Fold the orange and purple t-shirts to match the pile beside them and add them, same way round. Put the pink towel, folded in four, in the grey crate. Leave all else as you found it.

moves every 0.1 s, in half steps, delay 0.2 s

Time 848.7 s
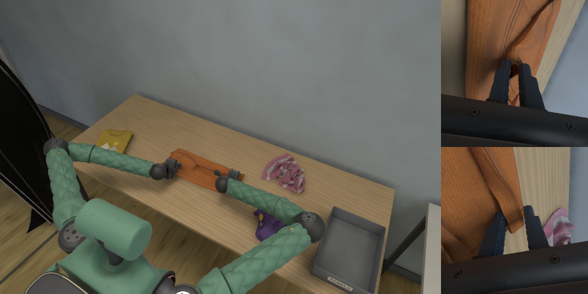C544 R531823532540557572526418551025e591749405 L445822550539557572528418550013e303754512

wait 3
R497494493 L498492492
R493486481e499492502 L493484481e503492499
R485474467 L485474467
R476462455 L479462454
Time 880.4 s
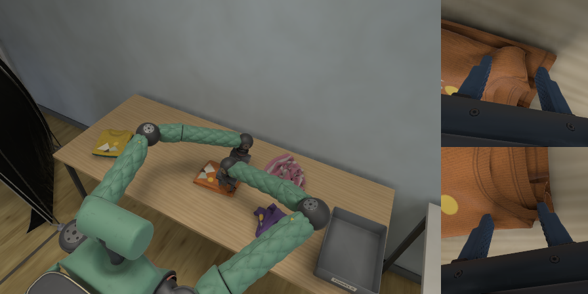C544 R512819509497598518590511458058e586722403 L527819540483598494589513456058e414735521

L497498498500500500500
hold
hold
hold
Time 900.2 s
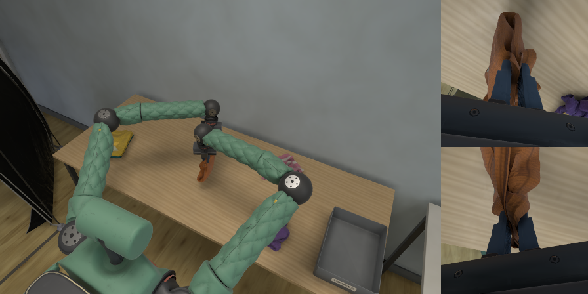C544 R487773514502599513600498498011e569701414 L491773546499599486600500491010e369717524

R508488475500472500500 L482488472500472500500
R510490471499472502500 L480488471500472500500
R512490472499472502500 L481490470499472502500e486494496
R512492472500472500500e521518485 L480492467500472500500e486492496
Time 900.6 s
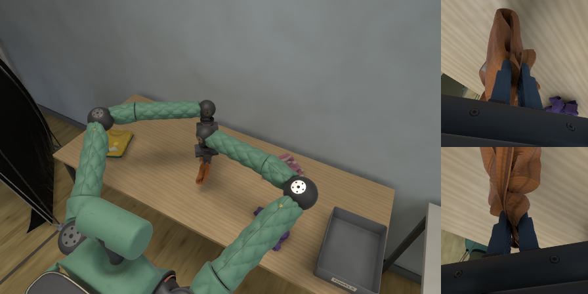C544 R488771509500599513598498518011e573703410 L487771541501599486599500511010e363714523

R513492471500472500500e519516484 L481492465500472500500e483494497
R513494471501472498500e521516485 L481494465500472500500e482498499
R517496468501472498500 L483496462500472500500e483498497
R517498468502472497500 L487496459501472498500e483498497
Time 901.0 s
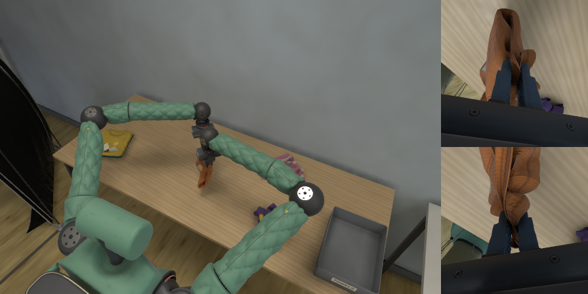C544 R491770504497599513593498537011e577704405 L483770535504599486595500530010e357712521

R520498467503474495500 L491496457502474497500e483500497
R520496467503474495500 L493496454501474494500e483496497
R521496466503474495500 L494496452502474492500
R520496467503474495500 L496496453504472493500
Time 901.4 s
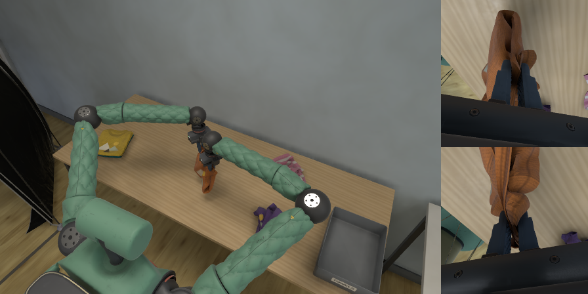C544 R494770498497599514584495555011e582706399 L481770526508599489587498549010e351710520

R520498467503472495500 L497498451503472495500
R519498469501472494500 L497498451502474497500
R517498473501474494500 L496496453504474498500e497486493
R516496474503474495500 L493496454505472496500e496482491
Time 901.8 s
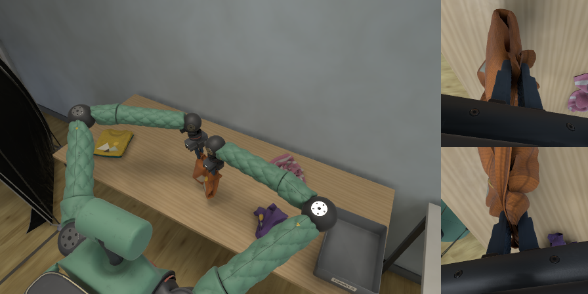C544 R498770491498599516571491570010e587708393 L479770517515599493576493565010e345707518

R514496473505474496500 L493496454505472496500e498482492
R514496473505474496500 L493496454505474496500e500484493
R513498478505474496500 L495498455505474496500e504484493
R511498481504478498500 L496498460505476496500e506486494
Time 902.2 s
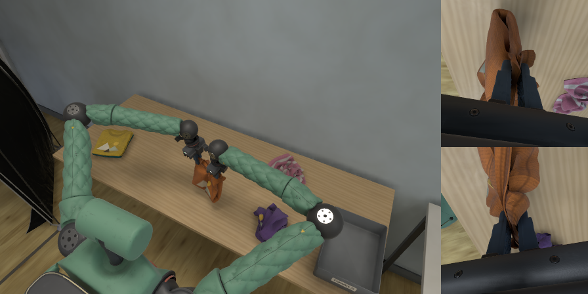C544 R502770486499598518556486581010e590710387 L478769507518598500561488578010e343703515

R508498484505482499500 L496498467504480498500e509488496
R506498487504484498500 L498496473502486497500e508490498
R506496490503488499500 L496496479501490498500
L497496489
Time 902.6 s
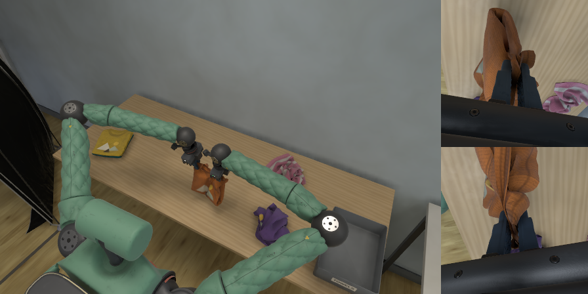C544 R504770483497598521543482588010e594713382 L477770500520598506548484586010e342698513

L499498495500496500500
hold
hold
R497496498501498498500
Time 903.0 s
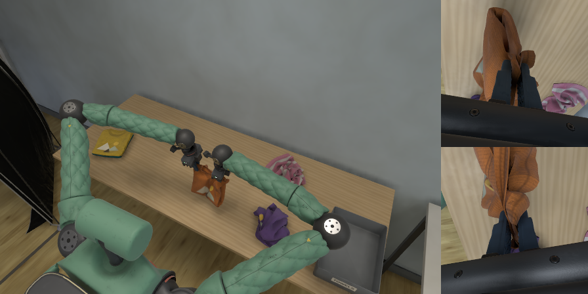C544 R505770482497598521540482590010e595713380 L477770498521598507544484588010e342697512

hold
R499498497
R501498498500500500500
hold
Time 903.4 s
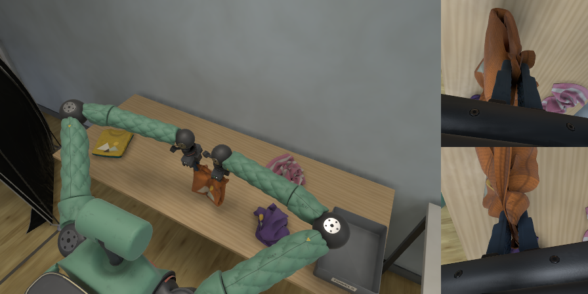C544 R504770482497598521539481590010e594713381 L477769498521598507544484588010e342697512

hold
hold
hold
hold
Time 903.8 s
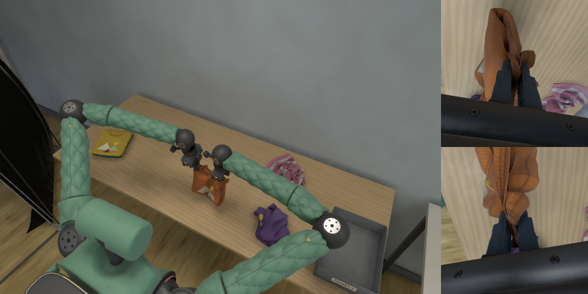C544 R505770482497598521539482590010e594713381 L477770498521598507544484588010e342697512

hold
hold
hold
hold
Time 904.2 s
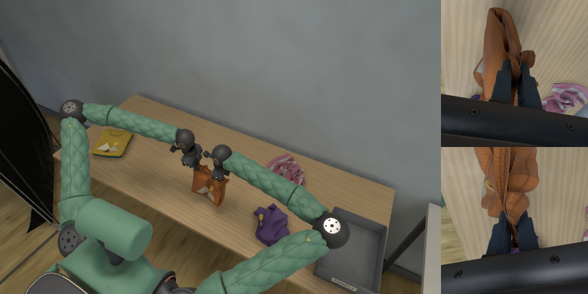C544 R504770482497598521539481590010e594713381 L477769498521598507544484588010e342697512

hold
hold
hold
hold
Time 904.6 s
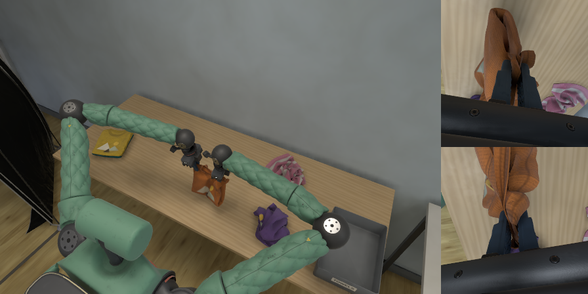C544 R504770482497598521539481590010e594713381 L477769498521598507544484588010e342697512

hold
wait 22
B500501501
B502506504
B503514508
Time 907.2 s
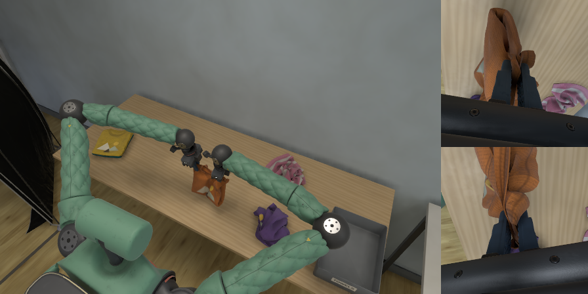C544 R504770482497598521539481590010e594713381 L477770498521598507544484588010e342697512

R495498501 B505522513
B507531519
B509539524
B510545527
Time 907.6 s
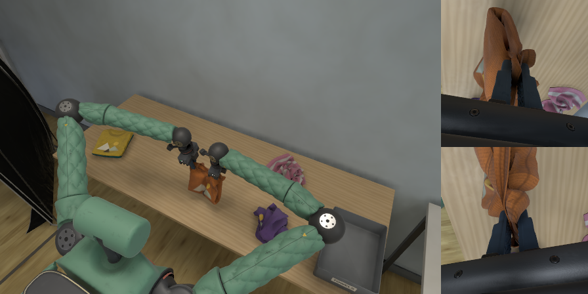C544 R499770487496598521538481591010e590713388 L471769502520598508542484589010e335697514

B511551531
B513557535
B513560536
B514564538
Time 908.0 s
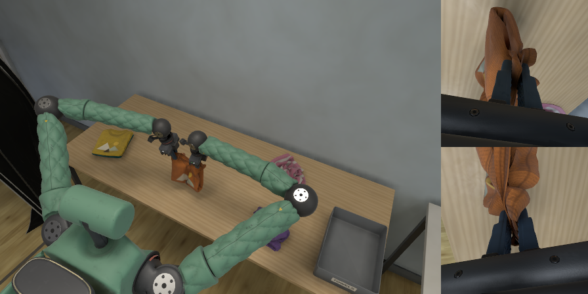C544 R473770506495598521530481594010e572713415 L444770519520598509535484592010e308697520

B514565539
B514568542
B513565540
B514565539
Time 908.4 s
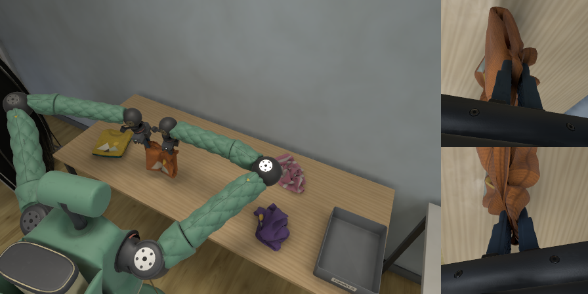C544 R435770529493598520520481596010e544713449 L405769539519598512525484595010e270696525

B513562537
B513559536
B512553533
B511549530
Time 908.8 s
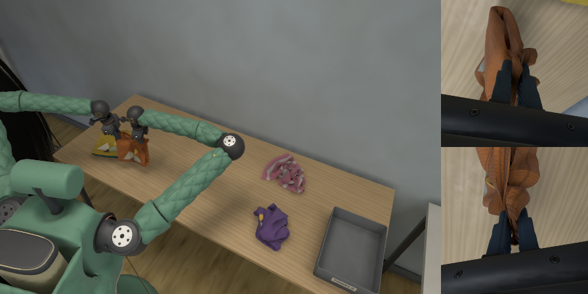C544 R394770549491598519509481598010e511713481 L362769555518597514514484598010e230696526

B509542526
B507533520
B506526516
B504519511
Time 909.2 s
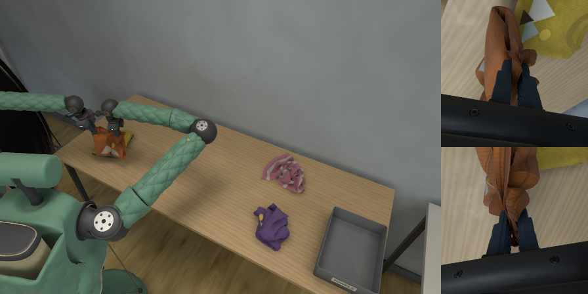C544 R360770560489598518500482598010e484713503 L329770564517597515505484599010e200696523

B502509506
hold
hold
hold
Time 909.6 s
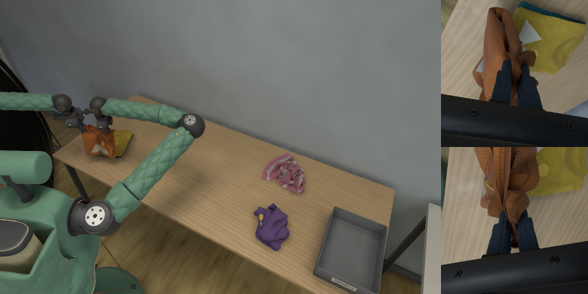C544 R347770564489598518497482598010e473713511 L315770567516597516502484599010e188696521

hold
hold
hold
hold
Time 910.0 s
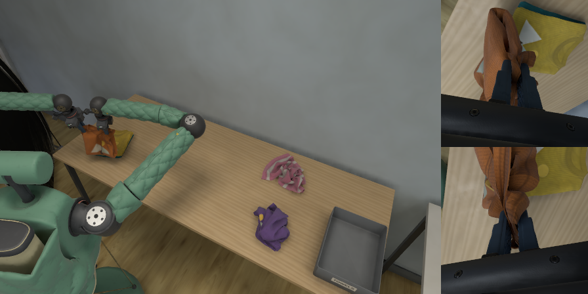C544 R347770564488598518497481598010e472713511 L316769566515598516502484599010e188697521

hold
hold
hold
hold
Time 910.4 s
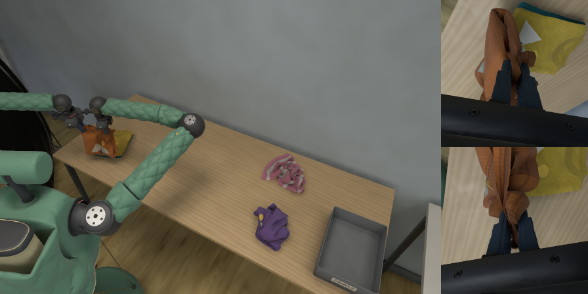C544 R347770564488598518497481598010e472713511 L316770567516598516502484599010e188697521

hold
hold
hold
hold
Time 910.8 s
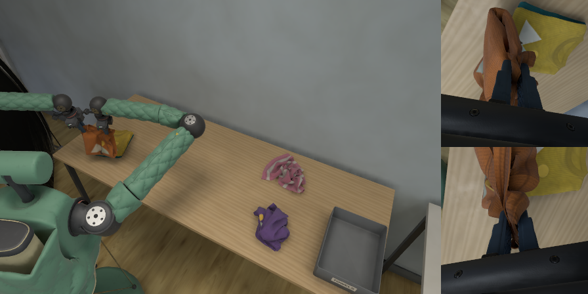C544 R347770564488598518497481598010e472713511 L316769567516598516502484599010e188697521

hold
hold
hold
hold
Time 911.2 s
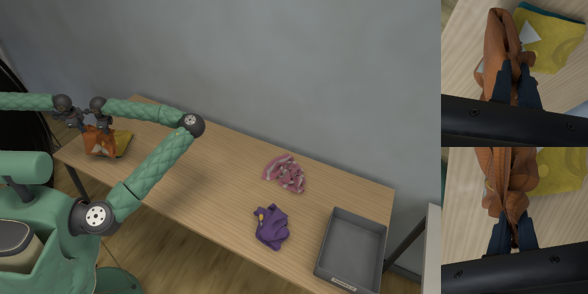C544 R347770564488598518497481598010e472713511 L316769567516598516502484599010e188697521

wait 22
R502504504497500501500 L500504504497500501500
R503510511495500501500 L501512510495500501500
R503518518492500502500 L503520518493500500500
R504522521490500501500 L502524524490500501500
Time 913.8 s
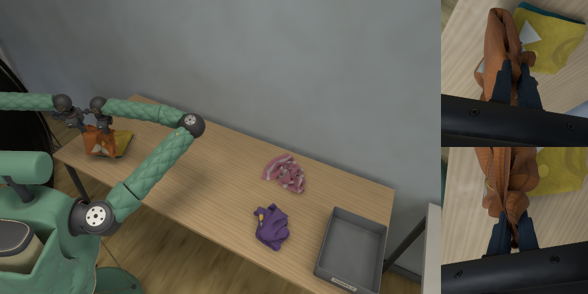C544 R348770564488598517497482598010e472714511 L316770567515598515502484599010e188697522

R505528526487500502500 L501528529487502502500
R506528529487500502500 L503528530486502501500
R506528532485498502500 L503530530485500502500e526526534
R505526534483498501500 L502528532483500501500e530526535
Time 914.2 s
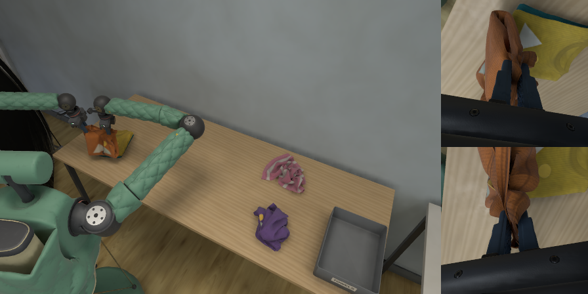C544 R348775569487599510497489599010e471718514 L316775572515599508503492600010e190701526

R504526533483498501500 L501526533483502501500
R502528532483498501500 L503528534483502501500
R503528534485498502500 L503528534485500502500
R503528534485500502500e476530528 L503528534487500502500
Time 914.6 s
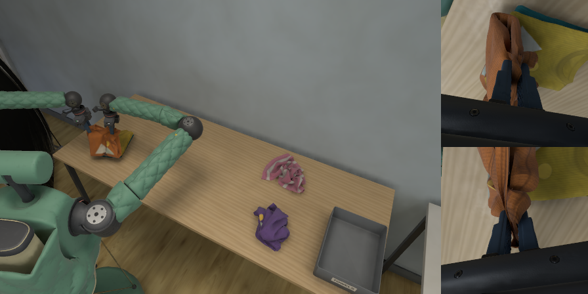C544 R349782577486599498497501600010e469723519 L316782579514599495504504600010e195706531

R503528534490500501500e475526527 L501528533490500501500
R502530532495500501500e479526523 L501530533493500500500
R504532533496500500500 L501532533496500500500
R504532533 L502532532497500501500e530528528
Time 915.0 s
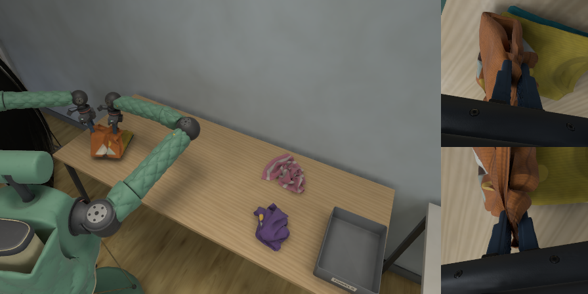C544 R350788584485598488496512599010e465728523 L317789587512598485504514599009e199711537

R502534532497498501500 L502532532e533524527
R503534530 L504534533497500501500
R504532533 L504536533
R504534533 L502534532500500500500
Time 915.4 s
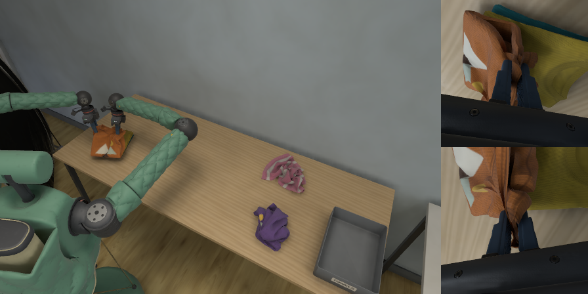C544 R350796591485598485496515599010e462732526 L317796595512598483505517598009e203716541

R502534532503500499500 L502534532505500499500
R503534534508500498500 L502534532510500499500e524524519
R503536534513500498500 L501536533512498500500e525518517
R504534533514502499500 L504534533514498499500
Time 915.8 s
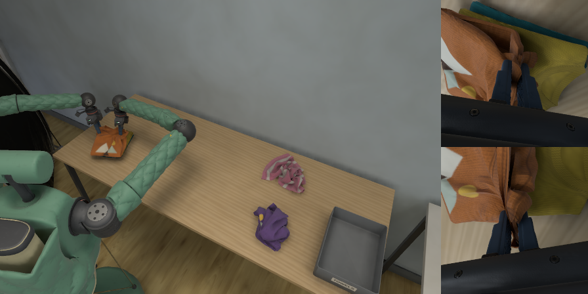C544 R351804599484598485495515599010e459737529 L318804602513598482505517598009e207721545

R504532528514502499500 L503532530514498499500
R503524523514502499500 L503526523514500499500
R501518514513500498500 L500518516513500498500
R501512510510500499500 L501512510511500497500
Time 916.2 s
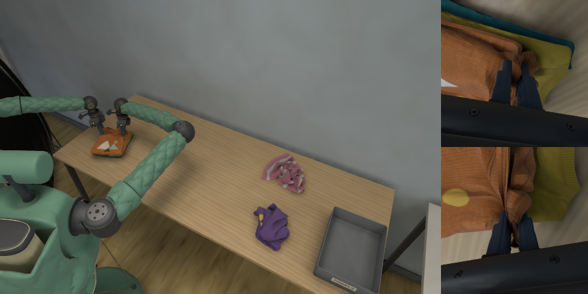C544 R351812606485599494496505600010e458740531 L318812609513599491504508600009e209723546

R500506504507500500500 L500506504507498500500
hold
hold
hold
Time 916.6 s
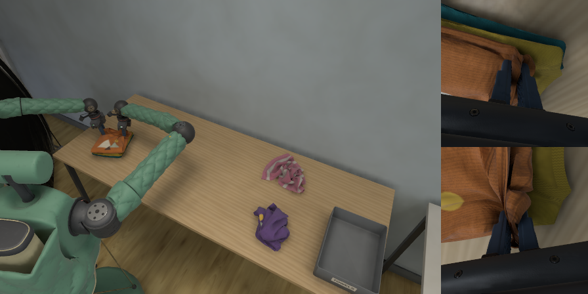C544 R351815609486599501497498600011e458741531 L319814611514599498504501600010e208724546

hold
R501498498
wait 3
R502498501498500499510 L500502500500500500510
R501498503498500499512 L501502503500500500512
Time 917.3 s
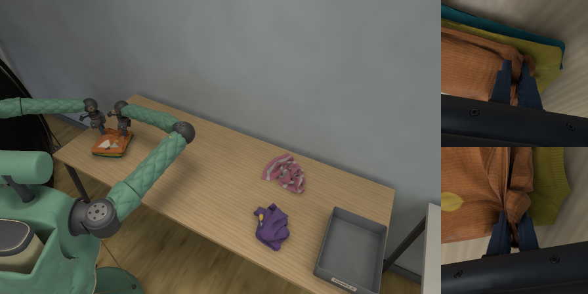C544 R351815609486599502497498600011e458741531 L319814612514599498504501600010e208724546

R500498504497500501500 L500504504499500502500
R500498504497500501507 L501498503499500502505
R501496503 L501496503498500499500
R501496503500500500506 L501496503498502499506
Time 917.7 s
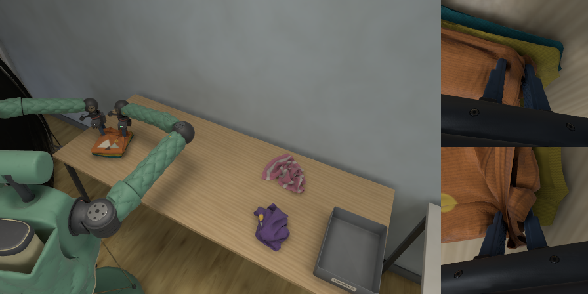C544 R352815610486599500497500600029e457741531 L319815613514599497504502600027e209725547

R500496504498500499500 L500498504
R501498505497500501506 L501498505497500501506
R500498507 L501498505
R501498505500500500506 L501498505500500500506
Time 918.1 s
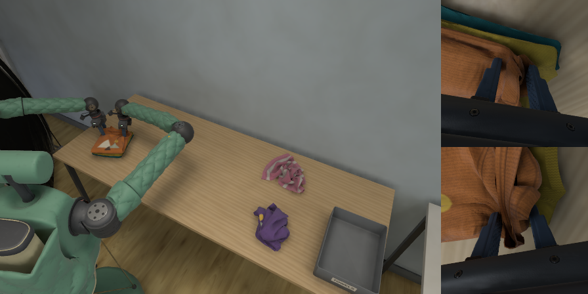C544 R352815611486599498497501600041e457742532 L319815614514599496504503600039e209725547

R500496504 L500498504
R500496504500500500507 L500498504502500501505
R500496504e485504510 L500496504
R501498505500500500506 L501498505500500500506
